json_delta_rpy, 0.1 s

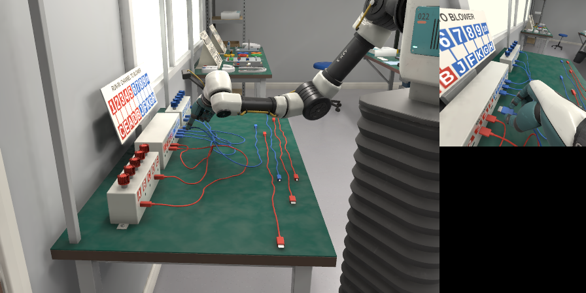R 455 -564 113, 42 -29 -86, -54 -84 2, 5, tips 16 32 125, 16 58 126, 7 45 63, -10 43 56, -22 42 51. Base. Camera 923 627 507, -41 -84 -35, -90 44 -1

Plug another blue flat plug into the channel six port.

{"arm": {"grip": 0.00}, "base": {"forward": -7.1, "left": -12.2, "turn_left": -0.1}}
